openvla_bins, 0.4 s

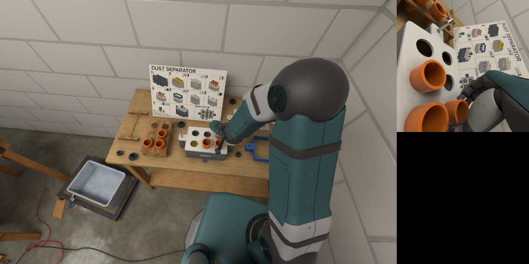R 103 7 829, 27 32 91, -60 -68 42, 41, tips 15 17 125, 21 72 126, 4 73 126. Base. Head 21 58. Camera 826, 0 -53 -85

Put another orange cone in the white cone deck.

128 128 128 128 128 128 146 128 124 128 128 134 128 128 134 128 128 128 128 128 128
